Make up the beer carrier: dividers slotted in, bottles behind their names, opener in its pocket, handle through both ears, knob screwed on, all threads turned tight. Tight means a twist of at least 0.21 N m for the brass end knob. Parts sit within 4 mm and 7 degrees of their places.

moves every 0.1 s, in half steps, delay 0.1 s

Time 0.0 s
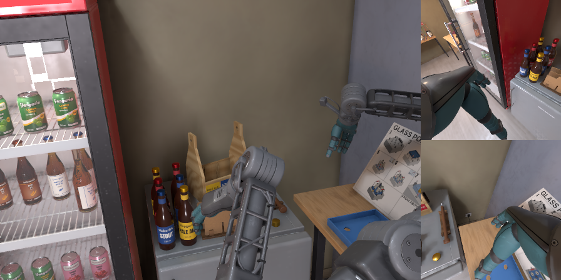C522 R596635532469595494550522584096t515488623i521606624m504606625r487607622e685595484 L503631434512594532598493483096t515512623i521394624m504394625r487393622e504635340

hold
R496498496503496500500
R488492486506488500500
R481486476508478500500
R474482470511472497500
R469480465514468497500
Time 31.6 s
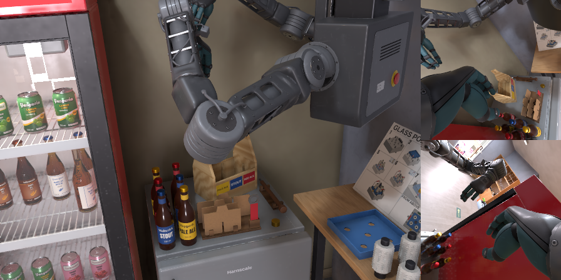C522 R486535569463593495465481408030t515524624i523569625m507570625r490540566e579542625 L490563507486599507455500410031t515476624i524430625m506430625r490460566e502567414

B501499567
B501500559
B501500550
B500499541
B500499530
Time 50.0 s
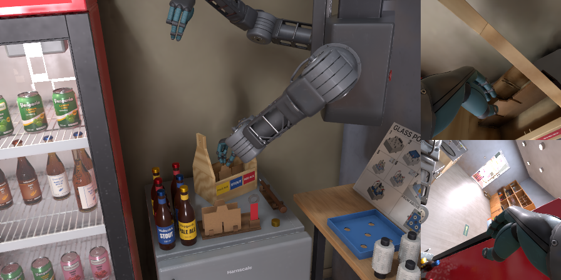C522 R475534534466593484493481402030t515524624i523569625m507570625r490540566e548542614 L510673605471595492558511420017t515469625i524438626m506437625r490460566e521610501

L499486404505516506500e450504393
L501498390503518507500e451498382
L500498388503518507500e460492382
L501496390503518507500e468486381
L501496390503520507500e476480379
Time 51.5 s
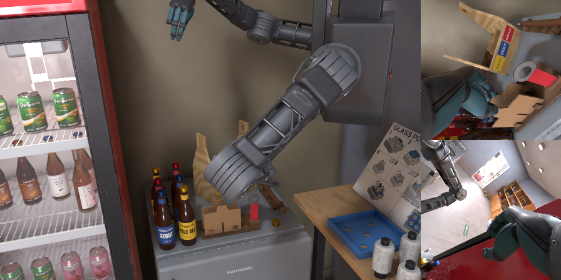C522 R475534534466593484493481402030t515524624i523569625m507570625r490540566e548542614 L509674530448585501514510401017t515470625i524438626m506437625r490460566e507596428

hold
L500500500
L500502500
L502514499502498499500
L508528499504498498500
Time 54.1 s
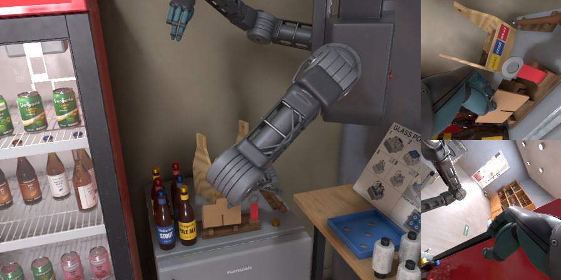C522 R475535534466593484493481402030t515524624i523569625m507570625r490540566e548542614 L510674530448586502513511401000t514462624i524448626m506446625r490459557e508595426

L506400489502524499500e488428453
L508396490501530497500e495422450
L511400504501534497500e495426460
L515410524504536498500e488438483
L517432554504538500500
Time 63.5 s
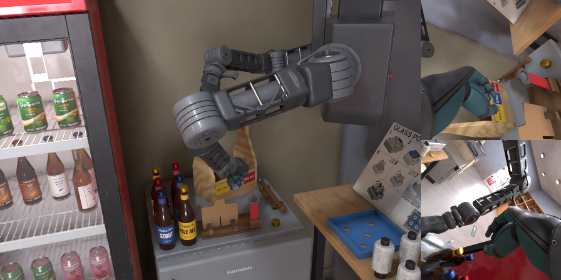C522 R491606537458589482510485402017t515531625i524563626m506563626r490540566e568585632 L514664537479584550423517438015t515468624i524438625m507438625r490459566e493565432

R527610506502492505500e536540506 L478498387
R527608506502492504500 L477500390e544472421
R524608505502494504500 L478500392e559490412
R528610503502494504500 L479502389e571498409
R527610506502494505500 L478502387e581500411
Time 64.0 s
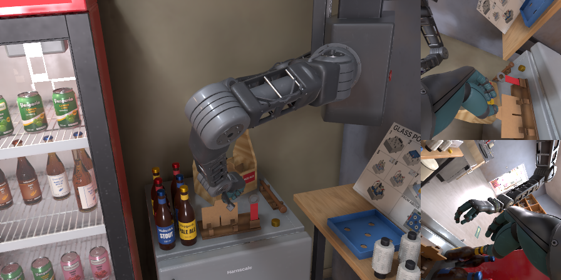C522 R498634538455587481516487402018t515531625i524563626m506563626r490540566e578596633 L509663508479584550423518438015t515468624i524438625m507438625r490459566e507559410

R525612506504494505500 L477502390e582506424
R526612504502492505500 L478502398e582508434
R526608504502494504500 L482502416e566508453
R527602506502494504500 L487502438
R520582504502494504500 L492500467
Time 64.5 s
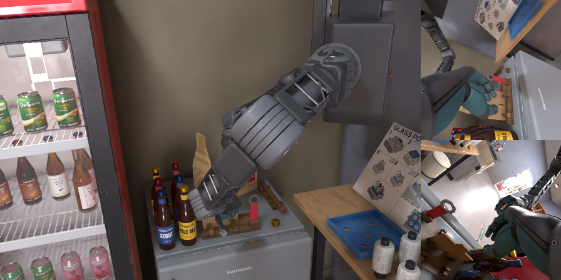C522 R505663539453586480523490403018t515531625i524563626m506563626r490540566e585606629 L503664483479584550423517438015t515468624i524438625m507438625r490459566e525560394

R512560503502496504500
R507532501
R503512501
hold
L500500500
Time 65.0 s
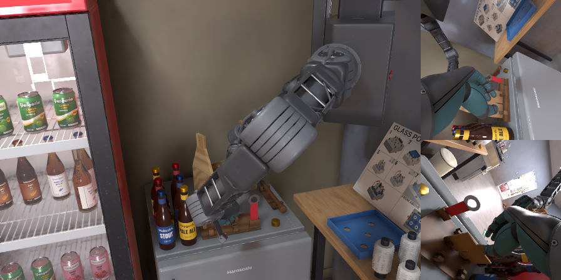C522 R507674540452585479525491404018t515531625i524563626m506563626r490540566e587609628 L502664480479584550423517438015t515468624i524438625m507438625r490459566e526560394

R500500500
R497514497
R490530493501498502500
R491542489
R492546493501498502500t500506500i500494500m500495500
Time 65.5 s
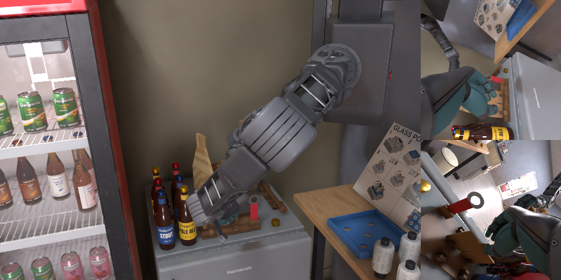C522 R505679539451585479526491404018t515531625i524563626m506563626r490540566e586612624 L502664480479584550423517438015t515468624i524438625m507438625r490459566e526560394

R497544497
R500538500t500506500i500494500m500494500
R500522500t500506500i500494500m500494500
Rt500505500i500494500m500494500
Rt500506499i500494499m500494499
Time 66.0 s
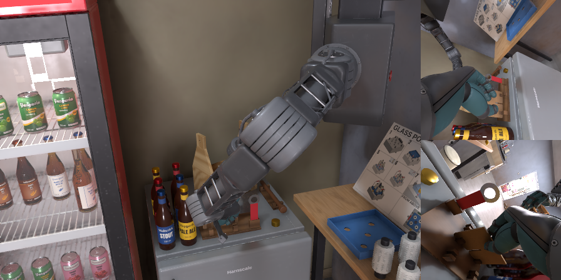C522 R505687538451585479527492404002t515538625i524555626m506555626r490540566e586615620 L502664480479584550423517438015t515468624i524438625m507438625r490459566e526560394

Rt500506497i499497498m500498498
R500502500t501512495i498496497m500497497r500500497
Rt501517493i498494497m499495496
Rt501515495r500500497
Rt502513495i499492497r500500497
hold
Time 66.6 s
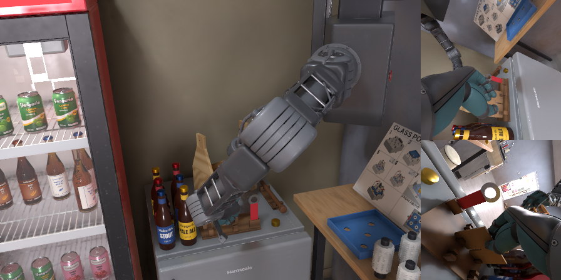C522 R505687538451585479527492404000t515540624i524554625m506554625r490540563e586615620 L502664480479584550423517438015t515468624i524438625m507438625r490459566e526560394

Rr500500497
R500498500
R500484500r500501497
R500466500e495482518
R500452500e495476524
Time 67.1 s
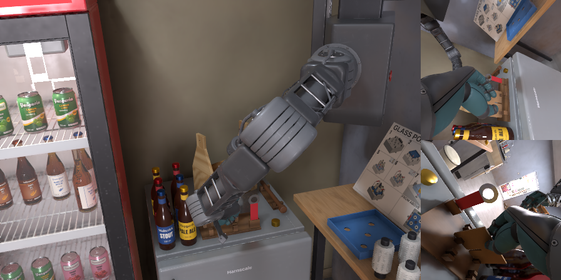C522 R505684538451585479527492404000t515540624i525554625m506554625r490541558e586613622 L502664480479584550423517438015t515468624i524438625m507438625r490459566e526560394

R501446502r500501498e498478525
R512436508500510500500e513474538
R525426517500520500500
R540422526500528500500r500502499
R545422528502534499500
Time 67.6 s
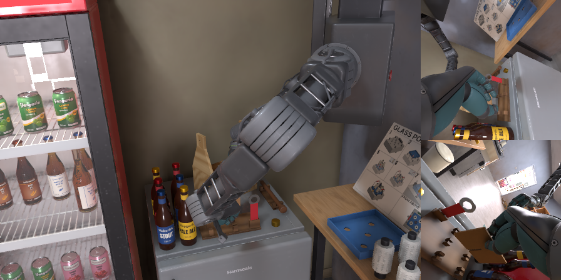C522 R509669541449585484517492402000t515540624i524554625m506554625r490542556e588608630 L502664480479584550423517438015t515468624i524438625m507438625r490459566e526560394

R550422528502538499500
R548422529502538499500
R542430534501538497500
R531440539500538500500
R517458547500538500500
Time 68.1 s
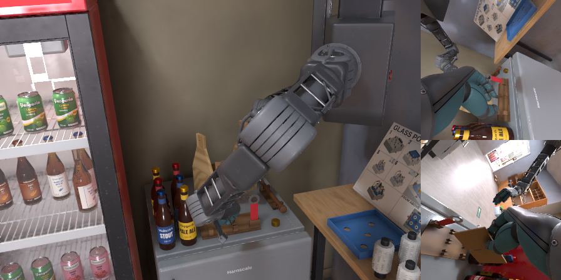C522 R521648551448585504481493402000t515540624i524554625m506554625r490544555e608604640 L502664480479584550423517438015t515468624i524438625m507438625r490459566e526560394

R504474553500536500500
R489492558500536500500
R479508560500534500500
R467522568500532500500
R458530573500534500500
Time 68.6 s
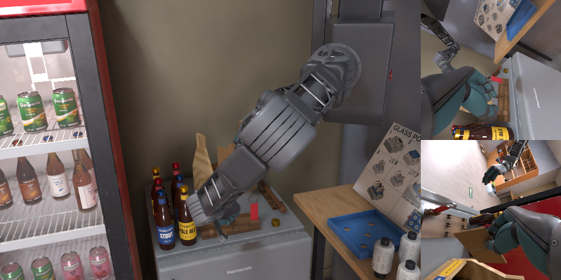C522 R518647567452585520451493413000t515540624i524554625m506554625r490544555e617604641 L502664480479584550423517438015t515468624i524438625m507438625r490459566e526560394

R452536579498536501500
R451538577499536503500
R453536576499534503500
R458532567500530500500
R466524555500524500500
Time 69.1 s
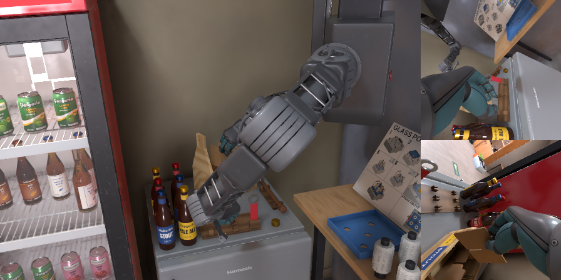C522 R506656587460586533427492432000t515540624i524554625m506554625r490544555e618608637 L502664480479584550423517438015t515468624i524438625m507438625r490459566e526560394

R475518542501520502500
R486512524
R495504509500504500500
hold
hold
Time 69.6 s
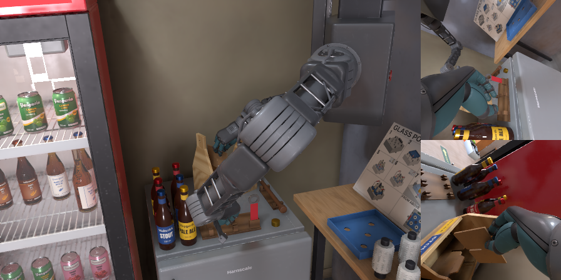C522 R503658593463585536421491439000t515540624i524554625m506554625r490544555e618610636 L502664480479584550423517438015t515468624i524438625m507438625r490459566e526560394

R499510498503502503500
R497520497503506503500t502514495i497492497
R498526496
R500524500501502502500
R501522502
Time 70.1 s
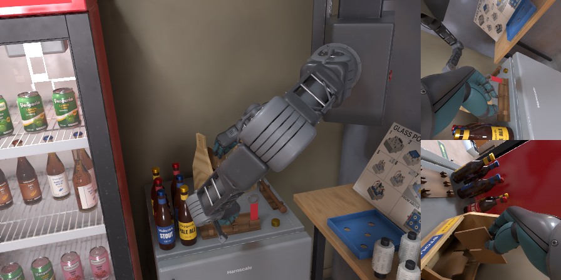C522 R502662593462584538420491441000t515540624i523554625m506554625r490544555e618613633 L502664480479584550423517438015t515468624i524438625m507438625r490459566e526560394

R500522500
R499522498
R501524502
R503524503
hold
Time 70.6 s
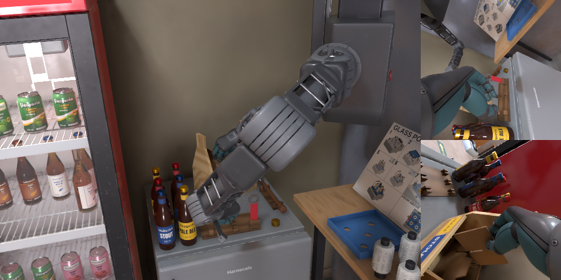C522 R501665592461584538420490441000t513541623i523554625m506555625r490544555e618614631 L502664480479584550423517438015t515468624i524438625m507438625r490459566e526560394

hold
hold
R507510506
R507500506
R504490505
R501482502
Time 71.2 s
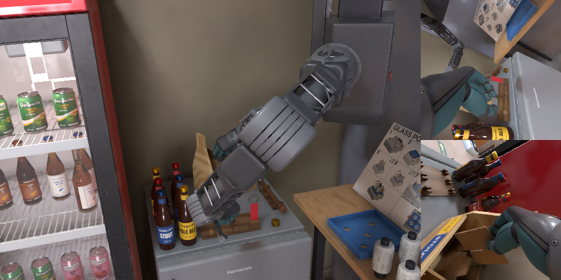C522 R502665593461584539420490441000t514541624i523554625m506555625r490544555e619614632 L502664480479584550423517438015t515468624i524438625m507438625r490459566e526560394

R498476501t502513495i499492497m500493497
R500480500
R500488500
hold
R500498500
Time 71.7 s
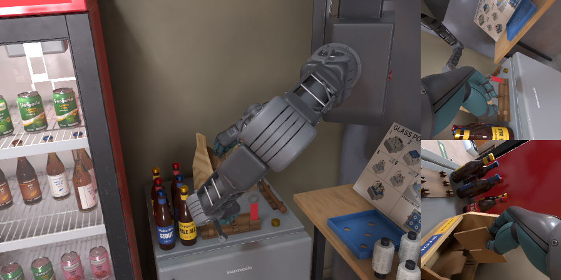C522 R502661593462584539420491441000t514540624i524554625m506555625r490544555e618613633 L502664480479584550423517438015t515468624i524438625m507438625r490459566e526560394

hold
hold
R503504501499502503500
R503508503496504506500
R503514501
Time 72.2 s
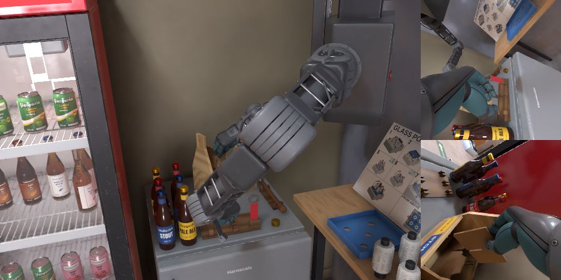C522 R503661593461584538419489442000t514540624i524554625m506555625r490544555e620613633 L502664480479584550423517438015t515468624i524438625m507438625r490459566e526560394

R500520500499502503500
R500522500
R500524500
R500522500
R500520500
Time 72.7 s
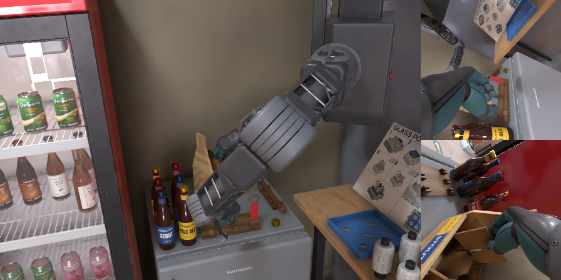C522 R502666593460583538419487443000t514540624i524554625m506555625r490544555e620615631 L502664480479584550423517438015t515468624i524438625m507438625r490459566e526560394

R500512500
hold
R500500500
hold
R500504500
R500520500
